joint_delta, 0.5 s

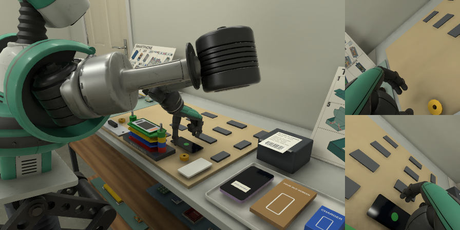R joints 121 51 -124 134 47 -68 95, 447 -124 48, 0 -1 -100, 100 0 0, 74, tips 15 2 125, 24 91 125, 6 92 126, -10 40 66, -22 39 60. L joints 75 92 -73 142 52 -61 60, 420 263 75, 1 -1 -100, -100 2 -1, 36, tips 15 -21 124, 24 -72 125, 7 -72 125, -10 -40 66, -21 -39 60. Torso joints 193. Base. Camera -77 -699 437, 59 72 -37, 77 -64 -3

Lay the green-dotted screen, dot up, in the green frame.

R466497489487458514516483t500507500i500490500m500490500r500500500l500500499 L500500500500500500500501t500500500i500500500m500500500r500500500l501501499 B500500500
